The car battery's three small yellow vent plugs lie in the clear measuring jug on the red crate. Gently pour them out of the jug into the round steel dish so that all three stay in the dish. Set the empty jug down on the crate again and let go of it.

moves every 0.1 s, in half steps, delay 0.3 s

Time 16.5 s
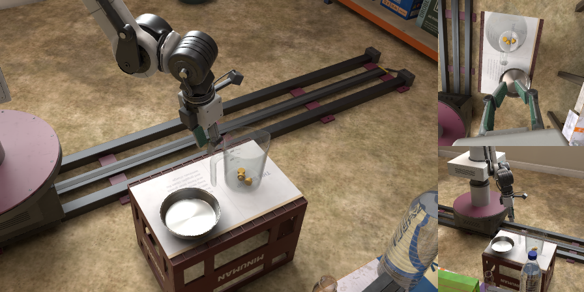C544 R499674431512599512572500431026e417525451

R494542531527528470500
R499532524523524473500
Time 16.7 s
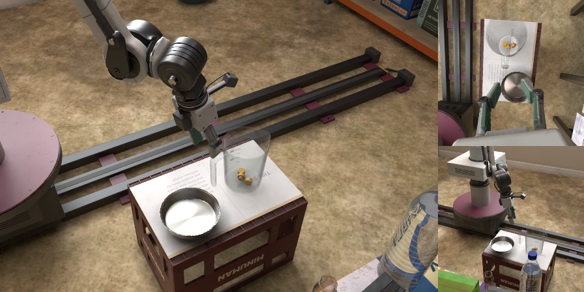C544 R498677433520597516567499426050e417526450

R502522514518518480500
R505516509512514484500
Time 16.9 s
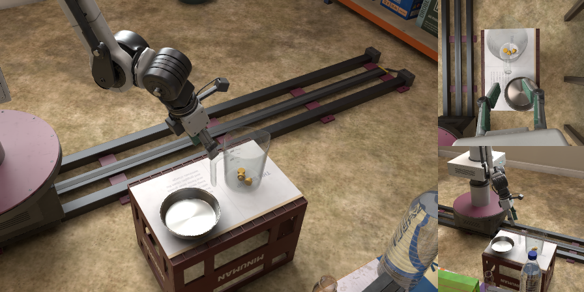C544 R497681437531593521560498420050e418528448

hold
hold
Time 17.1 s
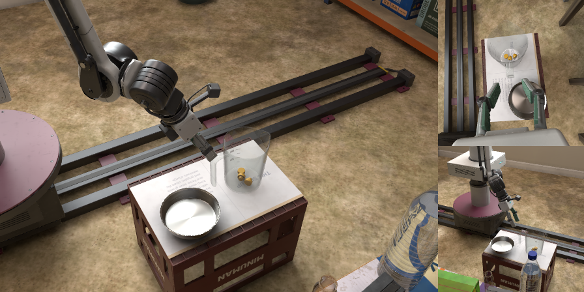C544 R497684439540588524554499416050e420531446

hold
hold
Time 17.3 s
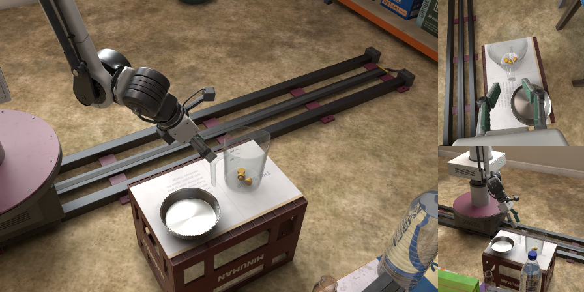C544 R498686440546585526550500413050e421534445

hold
hold
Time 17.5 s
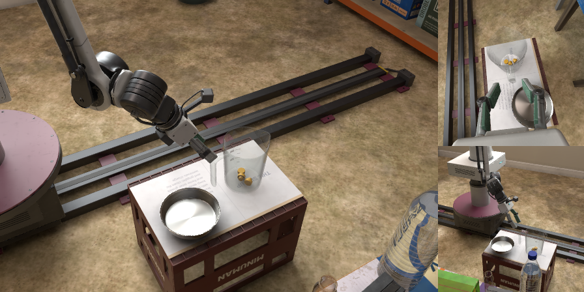C544 R498686440548584526548500412050e421534444

hold
R506512503500498500500
R513524506
R521536509
R524540511500498500500
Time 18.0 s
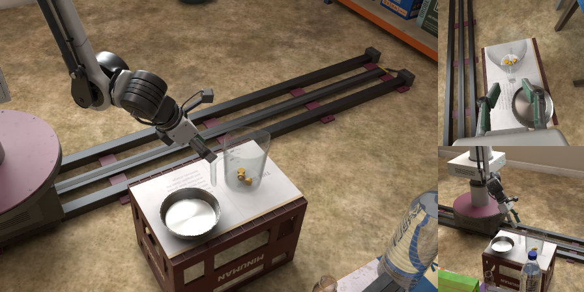C544 R498686440548584526548500412050e421534444

R522538513
R518534512500498500492
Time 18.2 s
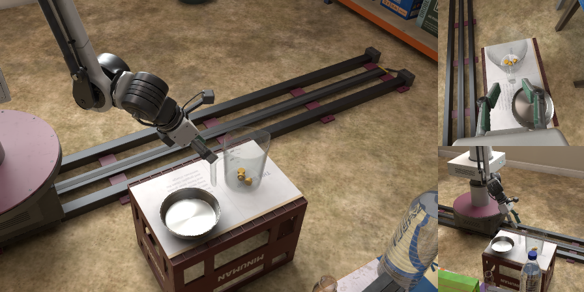C544 R499688441547584527549500413050e422536444

R513526508
R511518505
